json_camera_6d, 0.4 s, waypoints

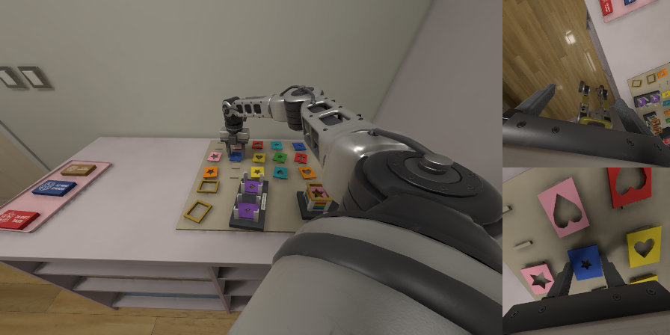R -65 -55 730, 0 77 64, 99 9 -11, 50. L -470 -45 15, 0 76 64, 64 -49 59, 110. Base. Head -50 40. Camera 1315, 0 -76 -64
{"right": {"position": [-0.065, -0.055, 0.730], "rotation": [0.146, -0.636, 0.758, 0.989, 0.092, -0.114], "gripper": 0.050}, "left": {"position": [-0.470, -0.045, 0.015], "rotation": [-0.766, -0.415, 0.491, 0.643, -0.494, 0.586], "gripper": 0.110}, "base": [0.000, 0.000, 0.000], "head": [-0.872, 0.700]}

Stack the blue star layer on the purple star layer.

{"right": {"position": [-0.055, -0.062, 0.657], "rotation": [0.455, -0.575, 0.680, 0.890, 0.293, -0.349], "gripper": 0.047}, "left": {"position": [-0.470, -0.045, 0.015], "rotation": [-0.766, -0.415, 0.491, 0.643, -0.494, 0.586], "gripper": 0.110}, "base": [0.000, 0.000, 0.000], "head": [-0.871, 0.699]}
